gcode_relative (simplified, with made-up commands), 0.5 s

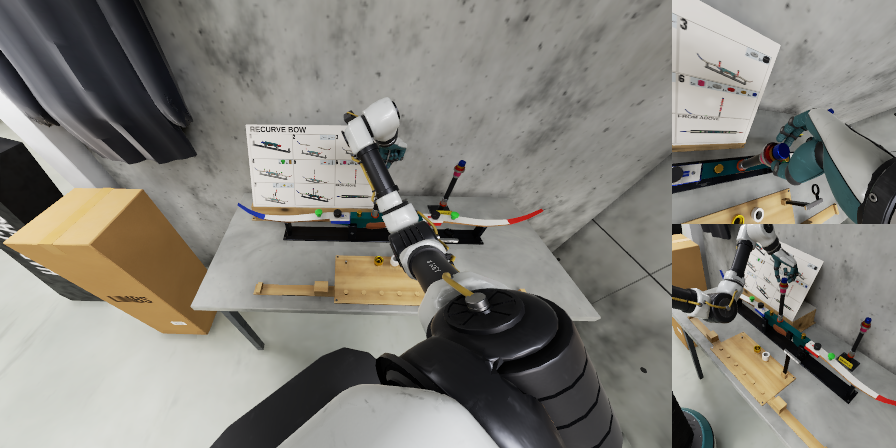R 498 -538 342, 0 0 -100, 37 -93 0, 28, tips 14 25 125, 24 68 125, 7 68 125, -10 40 63, -21 39 57. Base. Head -34 47. Camera 59 -50 756, 56 -38 -73, -57 -82 0

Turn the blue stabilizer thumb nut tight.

G91 G1 X-1.3 Y-0.9 Z-0.3 A0.0 B-0.2 C33.9 S27.5
M100 (thumb) 1.0 1.2 -0.1
M100 (ring) 0.2 -0.2 1.2
M100 (little) -0.2 -0.1 1.0
